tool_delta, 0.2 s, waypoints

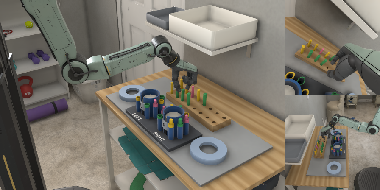R 158 696 1244, 1 100 0, 88 -1 47, 13, tips 19 34 149, 20 79 150, 8 53 85, -13 48 78. Base. Camera 857, -2 51 86, 100 4 0

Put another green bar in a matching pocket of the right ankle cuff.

R491554502500500497501t500500500i500500500m499500503r500500501 B500500500
